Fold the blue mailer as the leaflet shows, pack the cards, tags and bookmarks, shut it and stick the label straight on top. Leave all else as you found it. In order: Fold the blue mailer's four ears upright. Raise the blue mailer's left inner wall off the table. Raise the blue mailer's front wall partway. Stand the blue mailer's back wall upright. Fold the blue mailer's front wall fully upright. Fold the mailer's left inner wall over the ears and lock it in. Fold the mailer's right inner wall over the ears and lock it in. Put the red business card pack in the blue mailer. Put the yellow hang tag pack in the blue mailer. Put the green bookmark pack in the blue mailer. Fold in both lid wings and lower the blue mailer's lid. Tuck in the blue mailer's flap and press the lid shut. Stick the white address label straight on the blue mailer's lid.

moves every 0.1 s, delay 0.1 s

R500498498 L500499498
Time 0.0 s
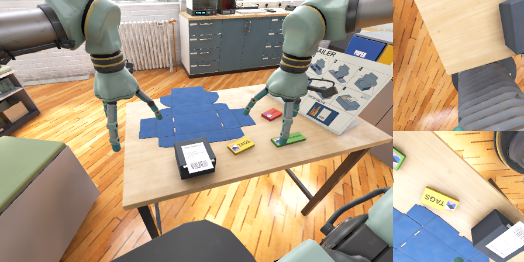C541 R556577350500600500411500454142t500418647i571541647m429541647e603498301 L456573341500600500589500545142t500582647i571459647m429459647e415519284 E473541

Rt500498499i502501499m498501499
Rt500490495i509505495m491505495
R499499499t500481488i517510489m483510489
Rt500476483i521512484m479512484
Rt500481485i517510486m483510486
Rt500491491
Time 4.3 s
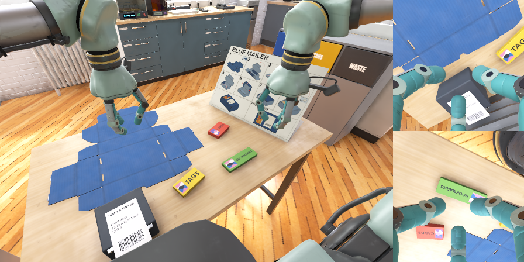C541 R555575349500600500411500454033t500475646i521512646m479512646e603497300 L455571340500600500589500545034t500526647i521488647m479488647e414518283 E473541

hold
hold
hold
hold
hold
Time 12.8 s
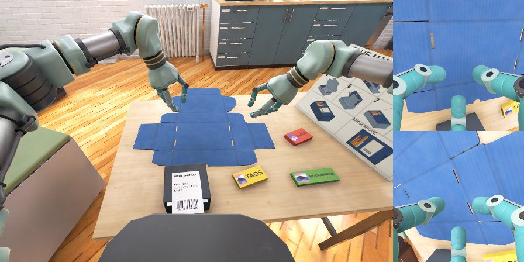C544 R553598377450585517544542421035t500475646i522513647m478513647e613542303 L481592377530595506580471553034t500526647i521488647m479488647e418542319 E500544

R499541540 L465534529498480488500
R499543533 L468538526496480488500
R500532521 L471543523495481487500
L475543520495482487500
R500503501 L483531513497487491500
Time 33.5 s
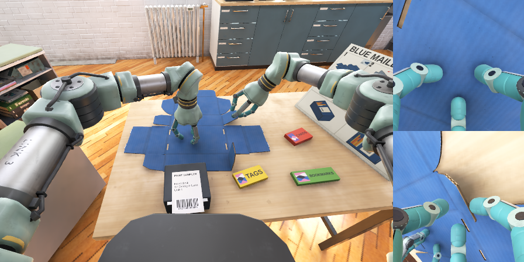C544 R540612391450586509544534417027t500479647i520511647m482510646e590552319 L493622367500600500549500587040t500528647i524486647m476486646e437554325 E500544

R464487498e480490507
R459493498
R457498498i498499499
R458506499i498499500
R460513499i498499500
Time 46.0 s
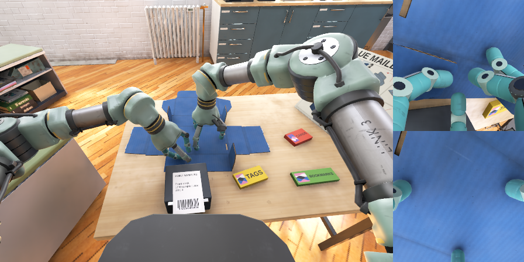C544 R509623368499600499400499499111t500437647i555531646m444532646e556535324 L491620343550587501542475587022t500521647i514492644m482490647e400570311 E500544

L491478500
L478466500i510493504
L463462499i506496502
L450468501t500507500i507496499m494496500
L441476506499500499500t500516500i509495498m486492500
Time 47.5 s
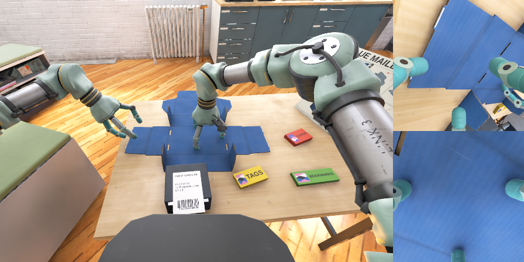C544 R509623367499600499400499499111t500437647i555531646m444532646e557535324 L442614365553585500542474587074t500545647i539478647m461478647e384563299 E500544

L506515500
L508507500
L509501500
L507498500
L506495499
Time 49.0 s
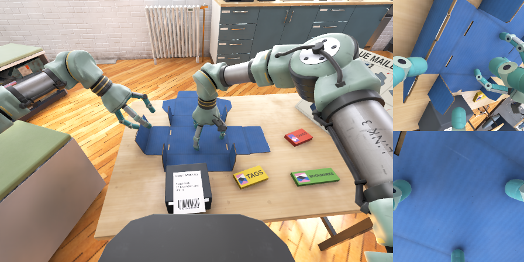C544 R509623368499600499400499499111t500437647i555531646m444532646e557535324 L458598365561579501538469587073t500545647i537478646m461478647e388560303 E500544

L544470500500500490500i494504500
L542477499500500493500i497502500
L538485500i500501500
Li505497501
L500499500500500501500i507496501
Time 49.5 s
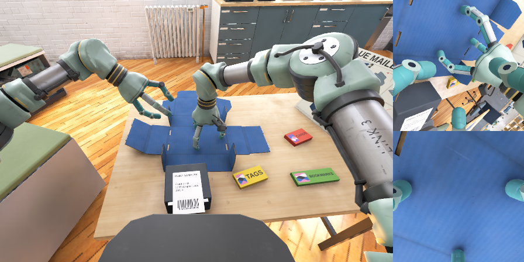C544 R509623367500600499400499499111t500437647i555531646m444532646e556535324 L476588365570571501535465587068t500545647i532482646m461478647e394560308 E500544

L479503499500500503500i506496500
L467506499500500504500
L462505499500500505500
L457503499500500507500
L453500499500500508500
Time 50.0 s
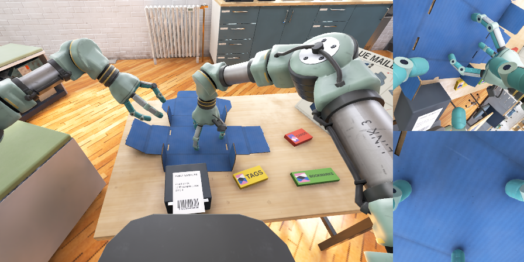C544 R509623367499600499400499499111t500437647i555531646m444532646e557535324 L466590365567574501536467587073t500545647i538478646m461478647e391559306 E500544

L450498499500500509500
L457498499500500508500
L474498500
L490499500
L499499500
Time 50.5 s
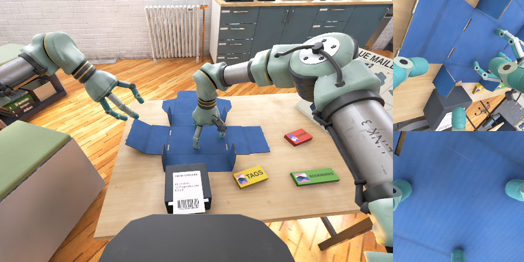C544 R509623368499600499400499499111t500437647i555531646m444532646e557535324 L448590365559581501539470587073t500545647i539478646m461478647e385554301 E500544

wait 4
L502499500
hold
L502500500
hold
hold
L497511500500500502500
L493524500500500504500
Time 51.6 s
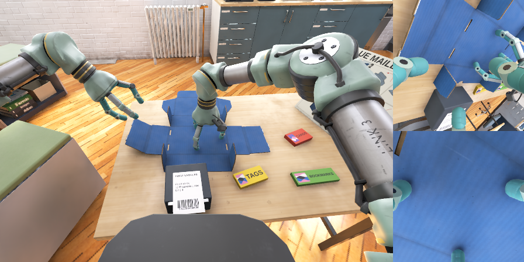C544 R509623368499600499400499499111t500437647i555531646m444532646e557535324 L448590365559581501539471587073t500545647i539478646m461478647e385554301 E500544

L489534500500500505500
L489537500500500505500
L496541499500500504500
L505544499
L519533499500500499500
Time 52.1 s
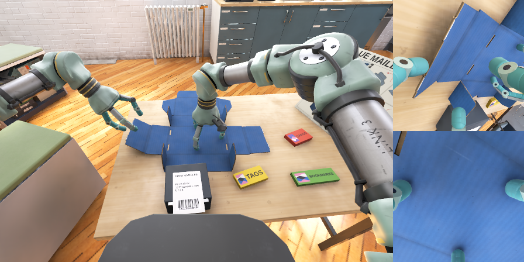C544 R509623368499600499400499499111t500437647i555531646m444532646e557535324 L444605365553585501541473587073t500545647i539478646m461478647e384558300 E500544

L529516500500500497500
L533492500500500495500
L531475500500500494500
L530464500500500493500
L533460500500500492500
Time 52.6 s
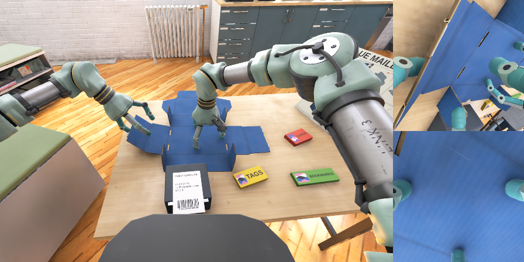C544 R509623367499600499400499499111t500437647i555531646m444532646e557535324 L455607365558581501540471587074t500545647i539477646m461478647e387563303 E500544

L537461500500500491500
L539465500500500490500
L540472500500500490500
L541479500500500492500i497501500
L540487500
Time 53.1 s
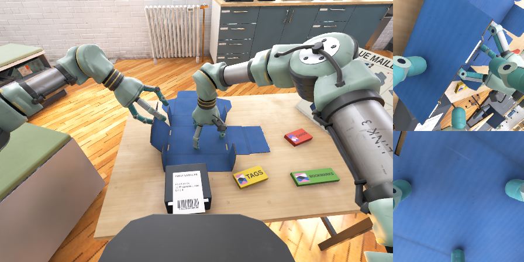C544 R509623367499600499400499499111t500437647i555531646m444532646e557535324 L471592365568573501535466587075t500545647i541477646m461478647e392561307 E500544

L533493500i497502500
L512497500500500500500i497502500
L487500499500500502500
L470501499500500504500
L462502499500500505500
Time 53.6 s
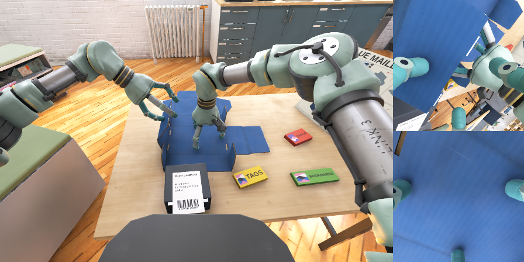C544 R509623367500600499400500499111t500437647i555531646m444532646e556535324 L477590365569572501535466587073t500545647i538478646m461478647e396561310 E500544

L455500500500500506500
L448499499500500507500
L443497499500500508500i500499500
L444497499500500508500i501499500
L461497499500500506500
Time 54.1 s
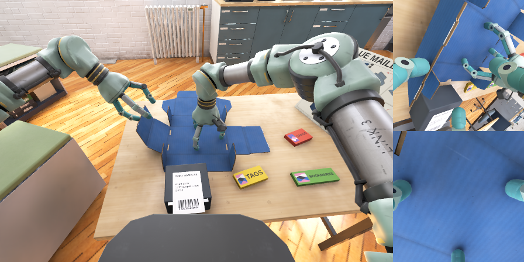C544 R509623367499600499400499499111t500437647i555531646m444532646e556535324 L456590365562578501538469587073t500545647i537478647m461478647e388556304 E500544

L480498500
hold
hold
hold
L512499488504499507500t500496500i497502500m504502500
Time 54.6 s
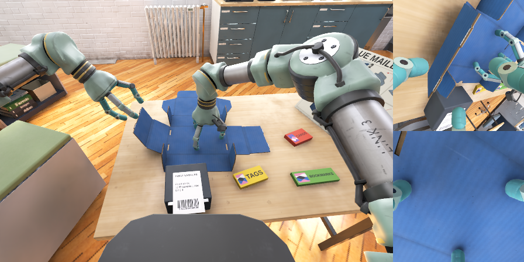C544 R509623368499600499400499499111t500437647i555531646m444532646e557535324 L448590365559581501539470587073t500545647i538478646m461478647e385554301 E500544

L523498476508497513500t500488500i490506500m511506500
L531498466512496518500t500488500i490506500
L533499465513496519500t500487500i490506500m511506500e498483497
L534504466513496519500t500487500i490506500m511506500
L534508469512496519500t500498499i498501499m503501499
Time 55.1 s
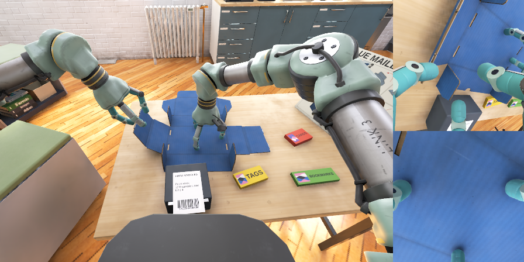C544 R509623368499600499400499499111t500437647i555531646m444532646e557535324 L457590355541590515542467585046t500530647i527484647m473485647e383550299 E500544

L535514471512496520500t500493498i491505497m509505497
L535517472511497520500t500497500i496502500m504502500
L536519473511497520500i498501501
L533519475511496519500t500501501m498499501
L524513483508497513500t500494498i493504498m507504497
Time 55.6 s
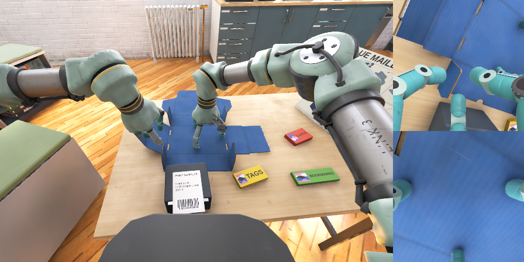C544 R509622368500600499400499499111t500437647i555531646m444532646e556535324 L471597343512594532548466581030t500523647i521488646m480488647e394542307 E500544

L512506491t500499500i498501500m500501500
hold
L500502499500500501500i502499501
L500513500m499499501
L501524500
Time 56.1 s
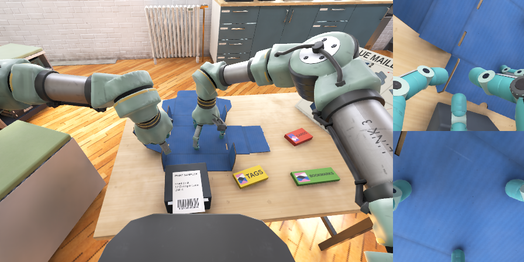C544 R509622368499600499400499499111t500437647i555531646m444532646e556535324 L475599340503593538549466580027t500522646i519489646m481489646e404539313 E500544

L501525500t500496499i495503498m506503498
L501516500t500497500i498501500m504502500
L501509499t500496500i497502500m503502500
L501506499t500498499i497502499m503502498
L501506499t500498500i499501501m502501500
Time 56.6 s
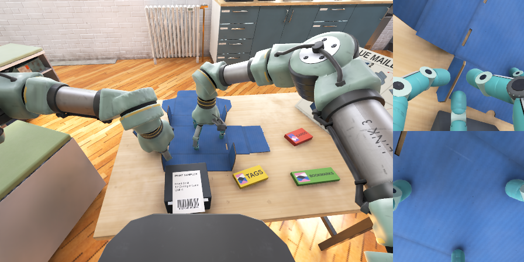C544 R509622368499600499400499499111t500437647i555531646m444532646e556535324 L475607340503593538549466580020t500518646i516491646m484491646e404544314 E500544

L501506500t500496501i497502501m503502501
L501506500t500497501m502501501
L501505500t500496500i496502500m504502500
L500505500t500495500i495503500m505502500
L500505500t500498499i498501499m502501499
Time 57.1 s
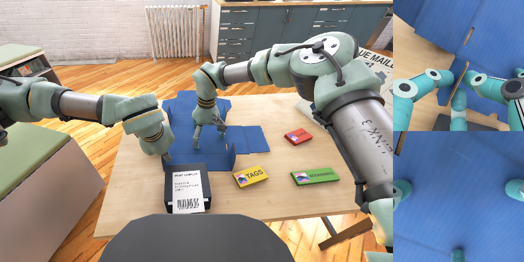C544 R509622368500600499400499499111t500437647i555531646m444532646e556535324 L475610340503593537549466580011t500513647i512493647m489494647e404546315 E500544

Lt500494497i492504496m507504496
Lt500489495i486508492m513508492
Lt500486493i482511488m517510489
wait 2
L501499501
L501497505
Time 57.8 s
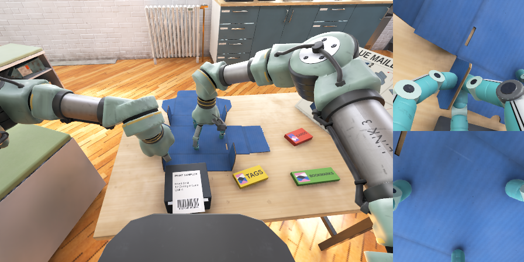C544 R509622368499600499400499499111t500437647i555531646m444532646e556535324 L475611340503593537549466580000t500508645i509495645m494498644e404547315 E500544

L501495511499500500500
L501494518493500500500
L501496523487500500500
L501498526482500500500
L501501527480500499500
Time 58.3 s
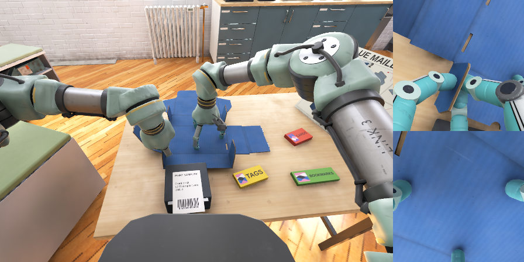C544 R509622368499600499400499499111t500437647i555531646m443532646e556535324 L475610345502595531549472582000t500507645i508494645m494498644e405546315 E500544

L500505528479500499500
L501508528479500499500
L501512526485500499500
L501515523
L500517519
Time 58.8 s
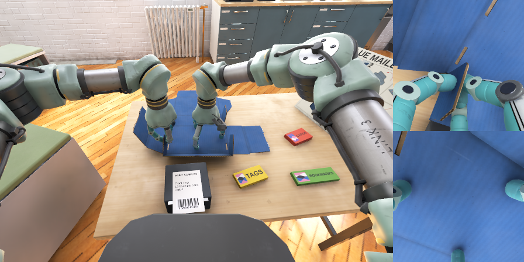C544 R509622368499600499400499499112t500437647i555531646m443532646e556535324 L475611355503600502549497587000t500507645i507494645m494498644e413547319 E500544

L500518516
L500517513
L501514509i485511490m513506491
Lt500495496i491507494m507503495
L501503502t500506500i503501499m496496500
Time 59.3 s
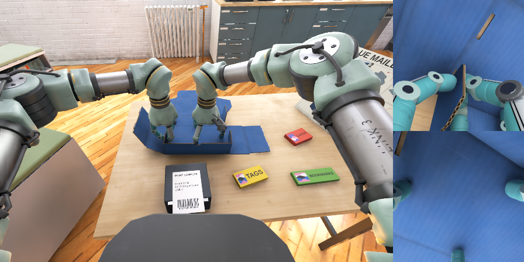C544 R509622368499600499400499499112t500437647i555531646m443532646e556535324 L475618361504600499549499587000t500508645i508494645m494498643e416551320 E500544

Lt500514502i511496502m487491503
L500497501t500514502i512495502m487491503
L500483500t500510501i510495502m489493503
L499467500t500503500i504498501m495497501
L499455500
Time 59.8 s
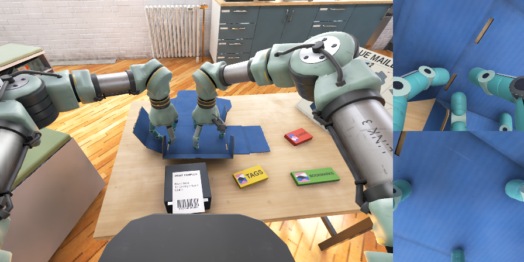C544 R509622367499600499400499499112t500437647i555531646m444532646e556535324 L475617361504600500549498587027t500522646i519489646m482490646e416550320 E500544

L498452501
L497457514503500501500
L496464528506500500500
L496473538508500500500m501500500
L497479542508500500500
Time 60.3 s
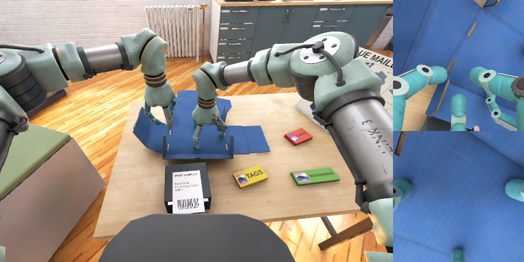C544 R509622368499600499400499499112t500437647i555531646m443532646e556535324 L473598367504600504549495587030t500523646i520489647m480489647e418538319 E500544

L499490543508500501500
L501500543509500501500
L503511544509500500500
L504516543509500500500
L503514531
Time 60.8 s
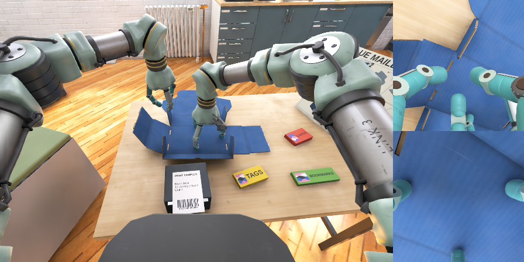C544 R509622367499600499400499499112t500437647i555531646m443532646e556535324 L473595384503599515549486586029t500523646i520489647m481489646e426538322 E500544

hold
L500502504502500500500
hold
hold
hold
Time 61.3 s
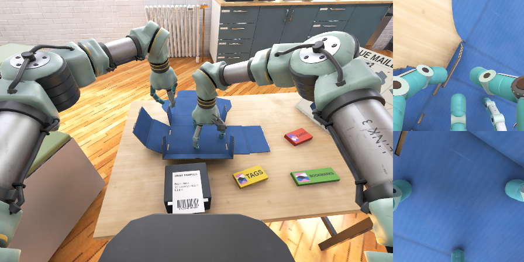C544 R509622367499600499400499499112t500437647i555531646m443532646e556535324 L473599393503598520549481585029t500523646i520489647m481489646e430541323 E500544

L501513500
L500524500t500497500i497501500m502501500
L500526500t500496499i494503498m505503498
L500517500t500497500i497502500m502502500
L500509500t500498499i497502498m502502499
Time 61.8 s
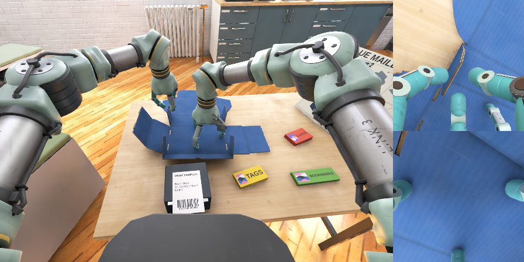C544 R509622367500600499400499499112t500437647i555531646m443532646e556535324 L473605393503598520549481585024t500520646i517490647m483490646e430545323 E500544

L500506499t500494498i493504497m507504497
L500506499t500496501i497502501m503501501
L500506499
L501506499t500498501i499501502m501500502
L501505500t500495500i496502500m503502500
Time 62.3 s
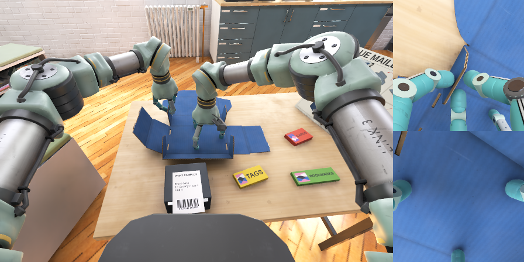C544 R509622367499600499400499499112t500437647i555531646m443532646e556535324 L473609393503598520549481585014t500515647i513493646m487492646e430547324 E500544

L501505500t500495500m504503500
L500505500t500498500i497502499m503502499
L500504499t500495497i491505495m508505496
Lt500491494i486508491m513507492
Lt500489494i484509490m514507491
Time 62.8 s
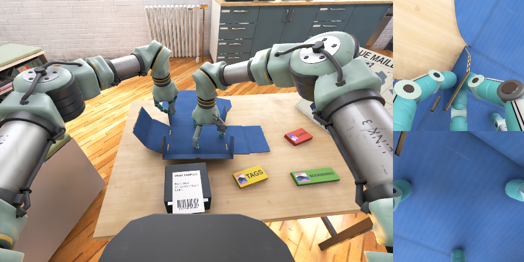C544 R509622367499600499400499499112t500437647i555531646m443532646e556535324 L473611393503598521549480585004t500510646i509495646m491495646e430549324 E500544

Lt500489494i483509489
hold
L501499498i483510489m512505493
L501497493t500489494m513505493
L502495488501500500500i482510488m513505492
L502495482504500500500m513504492
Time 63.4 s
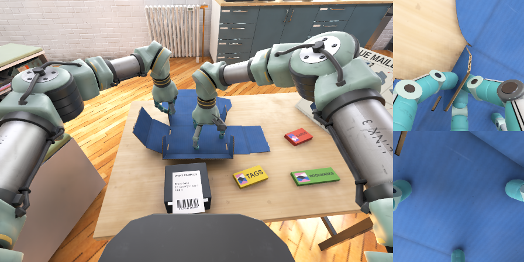C544 R509622367499600499400499499112t500437647i555531646m444532646e556535323 L473611392503598521549480585000t500508645i509496645m494498644e429549324 E500544

L503497478508500500500
L502499475511500500500
L503502473513500500500
L503506472513500500500i480506488m514506491
L503510472512500500500
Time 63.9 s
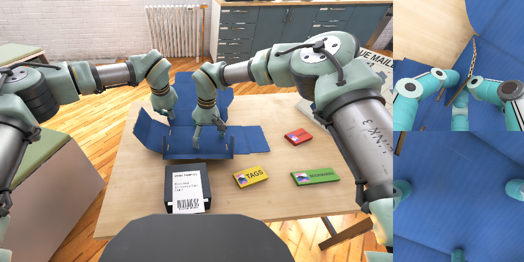C544 R509622367499600499400499499112t500437647i555531646m444532646e556535323 L474610384503594535549468581000t500509645i510499645m494499644e418547320 E500544

L503513473508500500500
L502516475i479504489
L501519479
L501520482
L501519487
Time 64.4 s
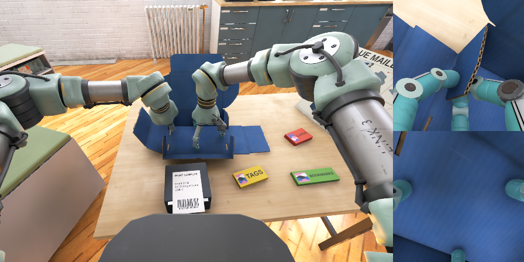C544 R509622368499600499400499499112t500437647i555531646m444532646e556535324 L475614375503589545549460577000t500508645i510498645m494499644e411549318 E500544

L501517490
L500512495
hold
Lt501489494i480505489
hold
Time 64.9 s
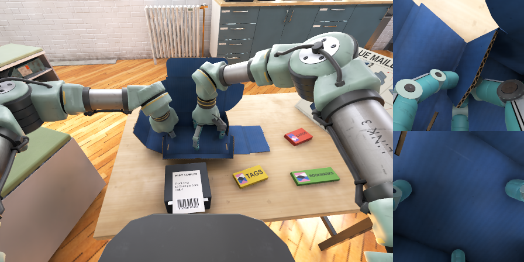C544 R509622368500600499400499499112t500437647i555531646m444532646e556535324 L475618372503590544549460577000t500508645i509497645m494499644e410552318 E500544

hold
R501500497t500498500i501501500m500500501
R502489497500499501500t500504500i496498500m505498500
R502478498501496506500t500512500i489494500m512494500 Lt501489494i479505488
R502467499502492513500m511494500
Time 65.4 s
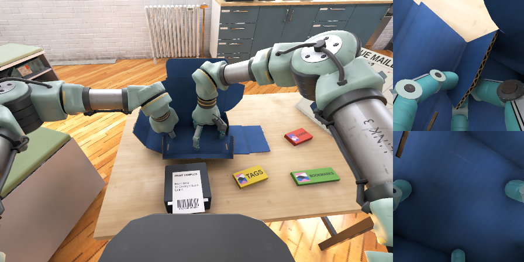C544 R509621367499600499400499499107t500439647i553530647m446531646e557534323 L475618371503590544549461578000t500508645i509497645m494499644e410552317 E500544

R503463499502489518500t500508500i489494500m511494500 L500502499500500500500
R505464499502487520500i490494500m511494500
R507467500502487521500t500503500i491494500m511494500
R509470500502487520500t500505500i496497500m504497500
R510476500504488520500t500510500i496498500m504497500 Lt501490494i479505488
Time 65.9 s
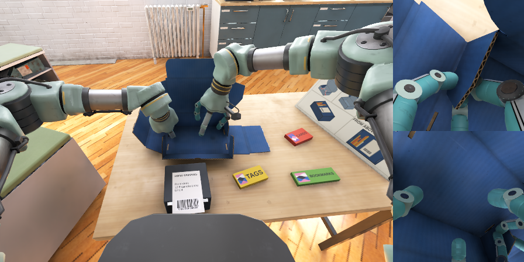C544 R510607367473596500405473482074t500450647i537521647m463522646e573530320 L474618371503590544549460577000t500508645i508496645m494499644e410552317 E500544

R511481500506489520500t500506500i492496499m508495499
R512486501507490521500t500517496i476487492m524486493
R513489501507491521500t500503500i497499500m502499500
R514490502508491521500i507504502m493504502
R515492501508491520500
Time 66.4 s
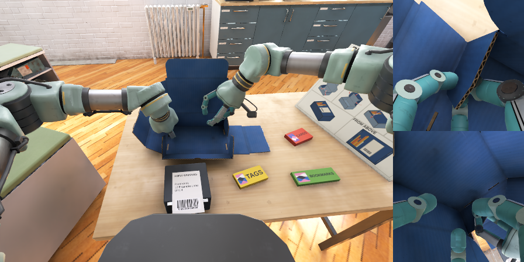C544 R514599367445584501422449464046t500464646i524514644m475514644e591537316 L474618371503590544549460577000t500508644i508496645m494499644e409552317 E500544

R516492502508490520500 Lt501490494i479504488
R517493502508490520500 Lt501490494
R517493502508491521500 Lt501490494
R517493502508491521500 Lt501490494
R516493502508491520500 Lt501490495
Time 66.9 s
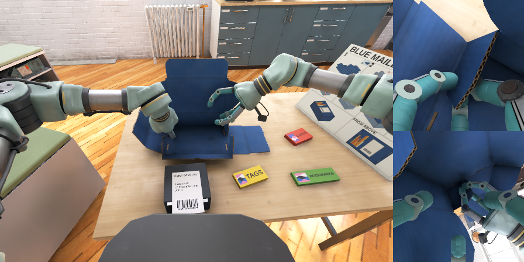C544 R520596369423563501446434448063t500460647i534520647m466520647e604551311 L474618371503590544549460577000t500508644i508496645m494499644e409552317 E500544

R515493502508491519500 Lt501490495
R510495501506493514500 Lt501490495
Lt501490494
Lt501490494i478504488
Lt501490494
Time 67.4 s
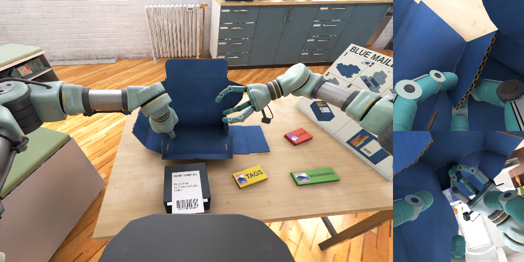C544 R524593370411546497466430438063t500460647i534520647m466520647e608561308 L474618371503590544549460577000t500508645i508496645m494498644e409552317 E500544

Lt501490495
Lt501490495
R498504499 Lt501490495
R496513499 Lt501490495
R496521499 L500501499t501495498i489503495m507503496
R497522499 L500499499t500500499i499500500m501500500
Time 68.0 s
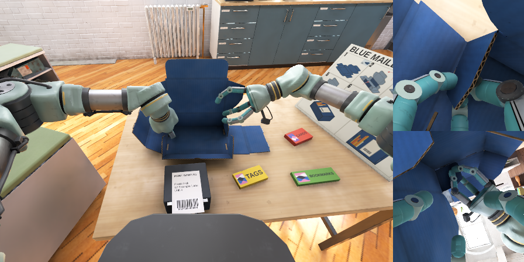C544 R524596370411546497466430438063t500460647i534520647m466520647e607563308 L474618371503590544549460577000t500507645i508495645m494498644e409552317 E500544

R498517499 Lt500502500i501499500m499499500
R499509499 Lt500503500i502499500m498499500
L499488494t500503500i502498500m497498500
L498468484t500508500i506496499m492494500
Rt500495501 L498451479497500500500t500510501i508495500m490493501
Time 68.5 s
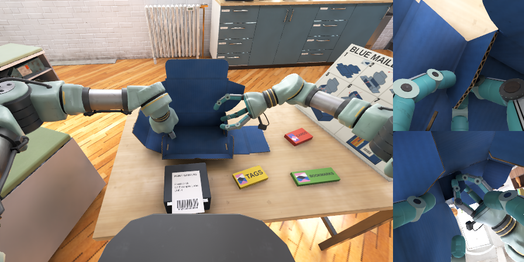C544 R523601370411545497466430437060t500464646i534520647m466520647e607566308 L474618370503590544549461578006t500511645i511494646m491497645e409552317 E500544

L498445481491500500500m491494502
Rt500493501 L499452484486500500500t500505501m495496502
L500464483484500500500
Rt500493501 L501479475483500500500
Rt500492501 L502492465482500500500m499499500
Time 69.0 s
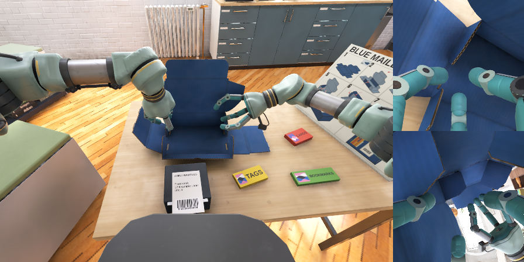C544 R523601370411546497466430437061t500463646i534520647m466520647e607566308 L474598362503595530549473583027t500522646i519489646m481490647e408537315 E500544

L502507465485500500500
Rt500491501 L501522476490500500500
L500527489t500498499i499501499m502501499
Rt500491501 L500521497t500494498i493504497m509505497
L500513500t500496500i497502500m504502500
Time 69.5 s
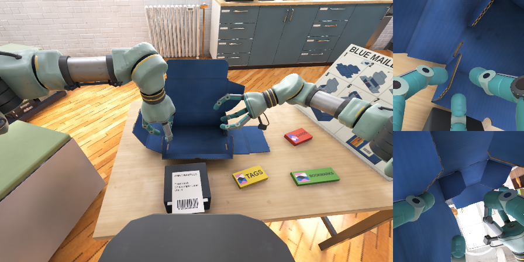C544 R523601370411546497466430437062t500462646i534520647m466520647e607566309 L475602351503599514549487586028t500522646i519489646m481489646e408539316 E500544

Rt500490501 L500507500t500497501i498501501
L500506500t500498501i499500502m501501501
L499505499t500497501i498501501m502501501
Rt500490501 L499506499t500496500i497502500m504502500
L499505499t500496500i496502500
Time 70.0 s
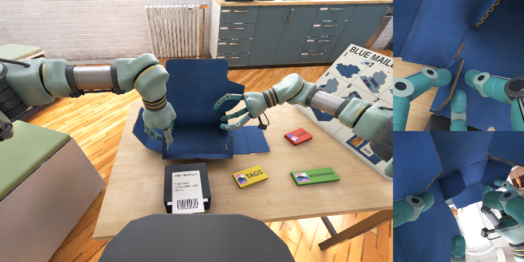C544 R523601370411546497466430437062t500461646i534520647m466520647e607566309 L475607351503599514549487586017t500516647i515491646m486492646e408542316 E500544

L500505500t500495500i496502500m504502500
Rt500490501 L500505500t500496500i496502500m504502500
L500505500t500495500i496502500m504502500
Rt500489501 L500504499t500495500i499500500m504503500
L500505504496500500500t500495500m504503500
